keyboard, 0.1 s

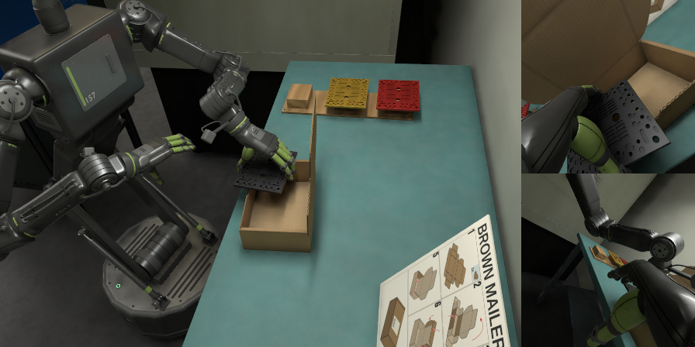R -311 724 812, 33 88 35, 58 -48 66, 96, tips 15 -12 123, 21 101 126, 4 106 125, -12 106 121, -28 104 102. L -73 765 784, 2 100 -8, -94 5 33, 96, tips 16 22 118, 21 -116 118, 4 -112 121, -13 -114 118, -28 -108 100. Base. Camera 1690, -8 69 72, 99 11 0

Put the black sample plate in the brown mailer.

-
